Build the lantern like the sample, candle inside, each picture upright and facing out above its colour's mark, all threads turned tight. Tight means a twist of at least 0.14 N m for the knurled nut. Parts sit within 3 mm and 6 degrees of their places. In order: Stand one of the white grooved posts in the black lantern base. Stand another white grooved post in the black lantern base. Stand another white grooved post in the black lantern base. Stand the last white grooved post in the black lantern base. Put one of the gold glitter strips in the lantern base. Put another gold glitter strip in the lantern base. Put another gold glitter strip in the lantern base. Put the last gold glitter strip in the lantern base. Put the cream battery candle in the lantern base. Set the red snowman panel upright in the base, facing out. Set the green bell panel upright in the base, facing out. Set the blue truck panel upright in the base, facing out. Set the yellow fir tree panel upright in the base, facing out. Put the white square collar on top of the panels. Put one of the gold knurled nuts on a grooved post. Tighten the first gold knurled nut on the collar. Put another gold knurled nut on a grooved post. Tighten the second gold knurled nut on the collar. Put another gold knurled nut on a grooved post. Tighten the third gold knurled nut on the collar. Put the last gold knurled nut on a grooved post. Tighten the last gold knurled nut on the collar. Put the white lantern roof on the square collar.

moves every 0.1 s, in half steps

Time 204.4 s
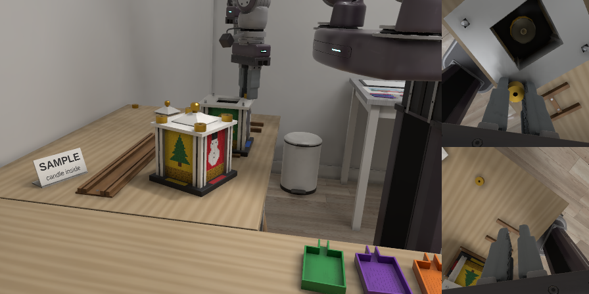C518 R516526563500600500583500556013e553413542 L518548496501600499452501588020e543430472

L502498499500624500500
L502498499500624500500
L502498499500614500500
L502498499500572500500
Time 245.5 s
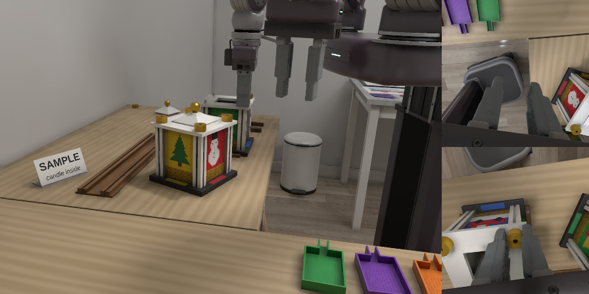C518 R514548474500600500475500403020e540430496 L527527391500600501410500544032e558411414

R501498502500624500500
R503498503500618500500
R501498504500576500490
R501498504500532500490
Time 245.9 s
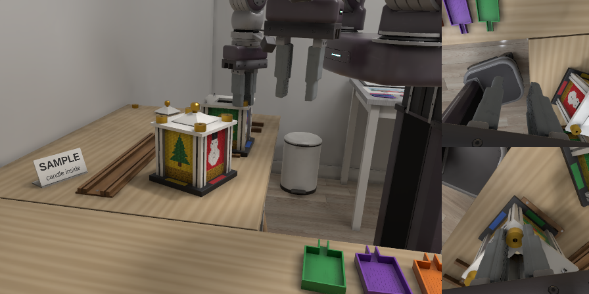C518 R513548474501600500421501439021e540430496 L527527391500600501410500544032e558411414

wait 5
R503498503
hold
R504498505
hold
hold
hold
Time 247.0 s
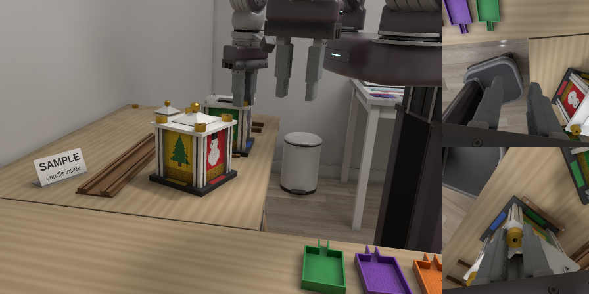C518 R514548474501600500420500440021e540430496 L527527391500600501410500544032e558411414

R503498503500524500500
R503498503500546500500
R503498503500538500500
hold
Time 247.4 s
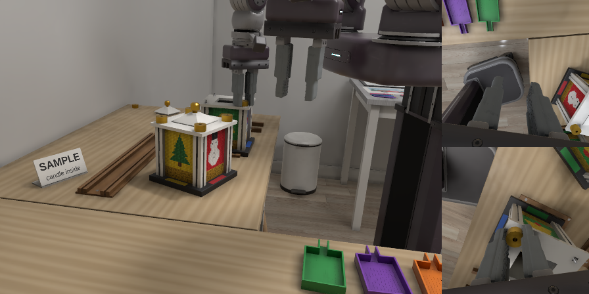C518 R514548474501600500409500459020e540430497 L527527391500600501410500544032e558411414

R501498502
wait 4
R500498500
hold
hold
R501498502500500500512
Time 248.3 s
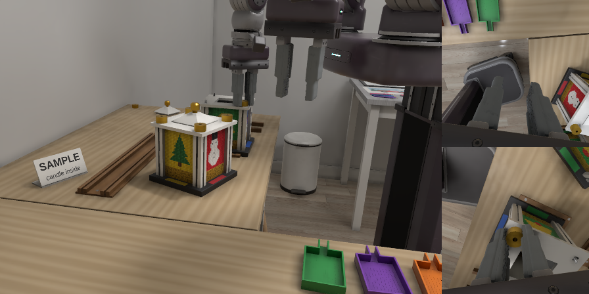C518 R514548474501600500409501460021e540430496 L527527391500600501410500544032e558411414

hold
hold
hold
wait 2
R497476505498496501506
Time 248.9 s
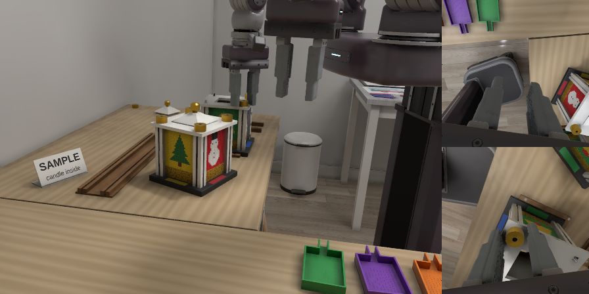C518 R514548474501600500409501459033e540430496 L527527391500600501410500544032e558411414

R487458513498486501500
R458468534500462500500
R427490553502438499500
R409504565502426499500
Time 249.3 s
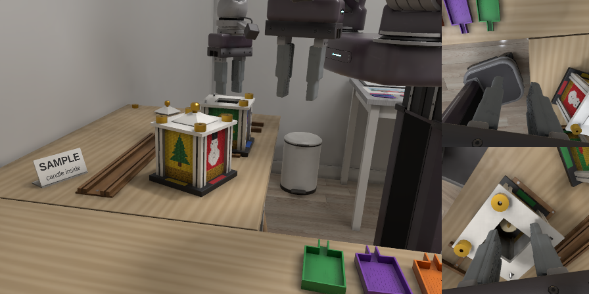C518 R503543482501600500426501432038e538428502 L528527391500600501410500544032e558411414

R406506568501422502500
R409506568501422502500
R413508570501420502500
R416514575501420502500
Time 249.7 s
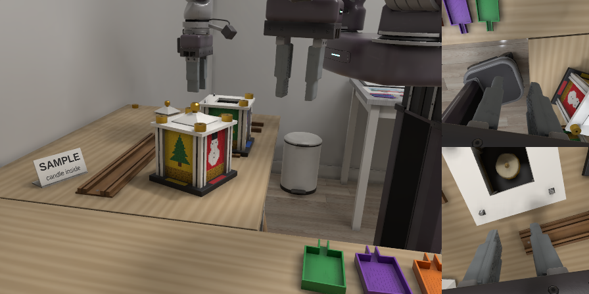C518 R483545496501600500475500403038e527433509 L527527391500600501410500544032e558411414

R420520579500420503500
R430530585500418503500
R439538590501418502500
R449544593501420502500
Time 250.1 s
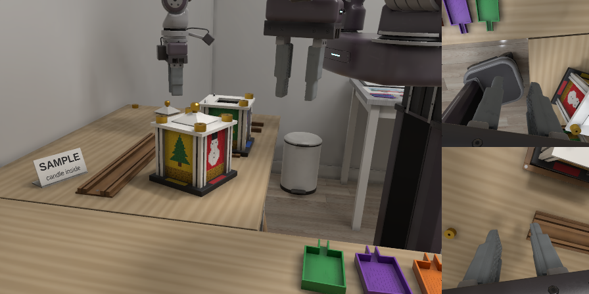C518 R469551513501600500533499405038e517441518 L527527391500600501410500544032e559411414

R454548593501422502500
R457552593503422503500
R458552595503422503500
R460550591501424502500
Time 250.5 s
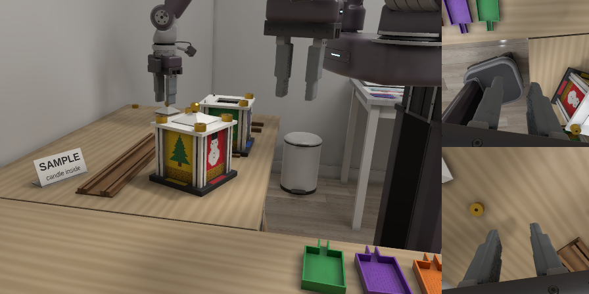C518 R460562532501600500578499438038e509453529 L527527391500600501410500544032e559411414

R464546586501428502500
R471536567500444503500
R482524545500464503500
R492512522501482502500
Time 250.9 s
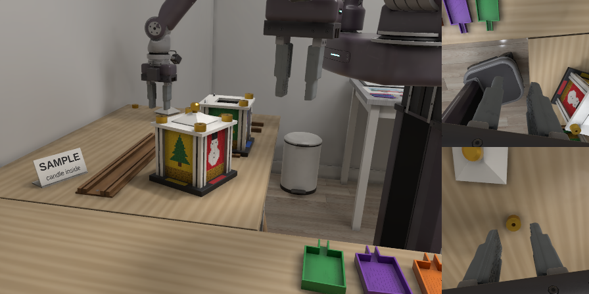C518 R455569545501600499595499469038e505463538 L527526391500600501410500544032e559411414

hold
hold
hold
hold
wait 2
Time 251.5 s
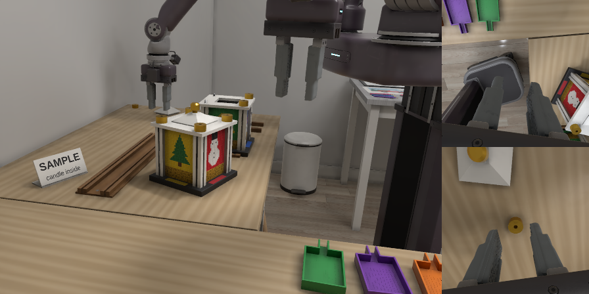C518 R455569545500600500595500470038e505464538 L527527391500600501410500544032e559411414

hold
hold
R503512500
R503524500
R503534500
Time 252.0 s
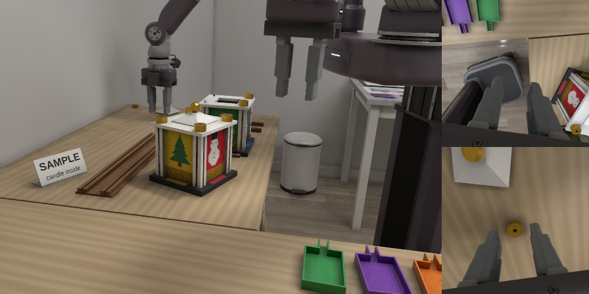C518 R455572545500600500595500470038e505466538 L527527391500600501410500544032e559411414

R500536500
R500530500
R503518500
hold
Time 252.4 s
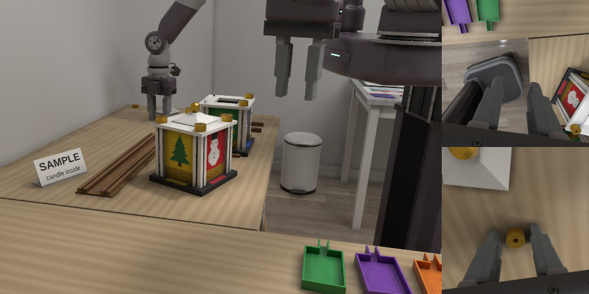C518 R455578545500600500595500470038e504472538 L527527391500600501410500544032e559411414

R503500500
hold
hold
R500498500500500500462
hold
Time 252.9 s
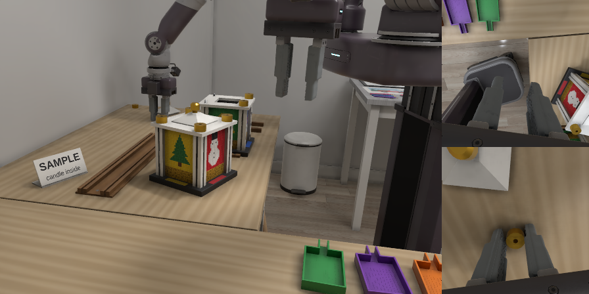C518 R455578545500600500595500470020e504472538 L527527391500600501410500544032e559411414

hold
R503498500
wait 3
R505474496500496500500
R508448488500488500500
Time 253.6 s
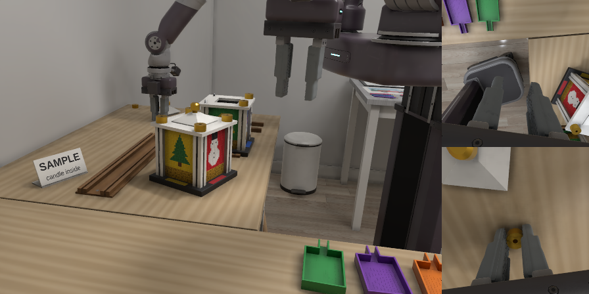C518 R455577545500600500596500471020e504470538 L527527391500600500410500544032e559411414

R524430466500464500500
R538424442500440500500
R546422430500426500500
R548426426499422498500
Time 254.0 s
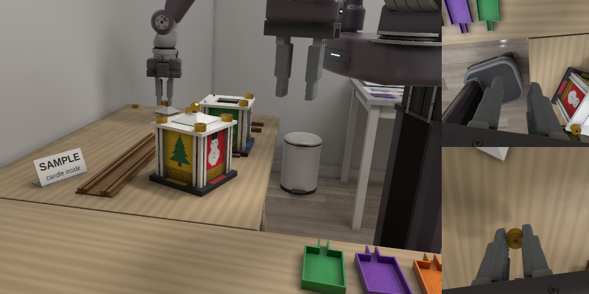C518 R461562534499600501600501507020e509453532 L527527391500600500410500544032e559411414

R548430426500422497500
R548430423500420497500
R551436420499420498500
R555444418499418498500
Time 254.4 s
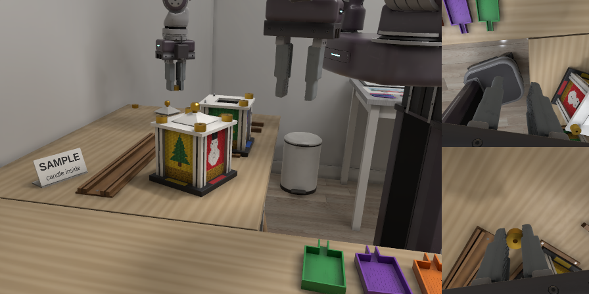C518 R471548518499600501580500560020e518439522 L527527391500600501410500544032e558411414

R557456411499416498500
R559468407500416497500
R560484406499418498500
R560496406499420498500
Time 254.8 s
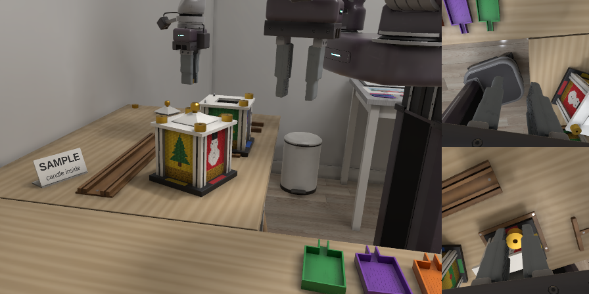C518 R482541499500600501532499595020e527431512 L527527391500600501410500544032e558411414

R560508406499422498500
R556514414499426498500
R543516435499444498500
R527512457497462500500
